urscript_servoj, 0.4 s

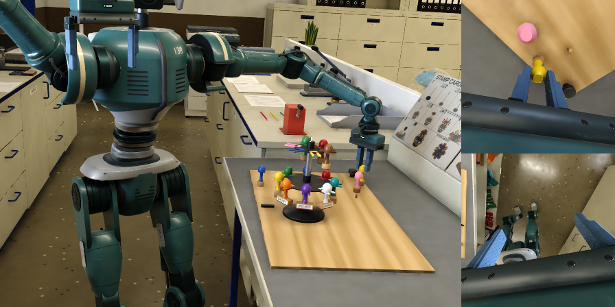R joints -21 135 48 96 -46 99 -142, 389 -269 480, 0 0 -100, 0 -100 0, 110. L joints 66 89 -92 62 103 -67 -120, 304 695 83, 0 0 -100, -100 1 0, 23. Torso joints 480. Base. Camera 1334 -678 621, -75 58 -30, 60 80 5
servoj([-0.3746, 2.3602, 0.8338, 1.6834, -0.8052, 1.7351, -2.4858]) # right
rq_move(0) # right
servoj([1.1580, 1.5533, -1.6139, 1.0767, 1.7904, -1.1702, -2.1012]) # left
rq_move(201) # left
set_torso([0.480])
set_base([0.000, 0.000, 0.0000])

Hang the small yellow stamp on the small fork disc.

servoj([1.2772, 1.5690, -1.4516, 1.1543, 1.6407, -1.4111, -1.9999]) # left
rq_move(254) # left
set_base([0.000, 0.000, 0.0002])
